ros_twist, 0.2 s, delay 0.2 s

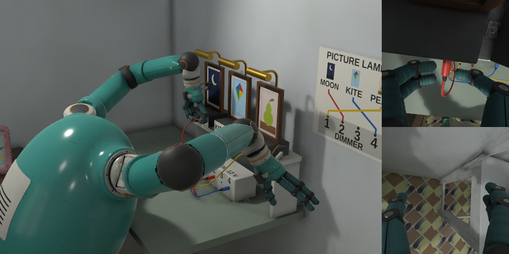R 422 -452 194, 47 -31 -83, 6 -92 38, 126, tips 0 -75 146, 12 74 147, -12 74 147. L 515 157 218, 17 1 -98, 3 -100 -1, 26, tips 0 22 129, 12 -21 131, -12 -21 131. Base. Camera -393 -1298 822, 48 81 -34, 86 -52 0

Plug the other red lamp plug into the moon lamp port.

right_twist: {linear: {x: 0.000, y: 0.000, z: 0.000}, angular: {x: 0.00, y: 0.00, z: 0.00}}
right_gripper: {position: 0.126}
right_thumb: {thumb_x: 0.000, thumb_y: 0.000, thumb_z: 0.000}
right_index: {index_x: 0.000, index_y: 0.000, index_z: 0.000}
right_middle: {middle_x: 0.000, middle_y: 0.000, middle_z: 0.000}
left_twist: {linear: {x: -0.045, y: 0.003, z: 0.032}, angular: {x: 0.00, y: 0.00, z: 0.00}}
left_gripper: {position: 0.026}
left_thumb: {thumb_x: 0.000, thumb_y: 0.000, thumb_z: 0.000}
left_index: {index_x: 0.000, index_y: 0.000, index_z: 0.000}
left_middle: {middle_x: 0.000, middle_y: 0.000, middle_z: 0.000}
cmd_vel: {linear: {x: 0.000, y: 0.000}, angular: {z: 0.00}}
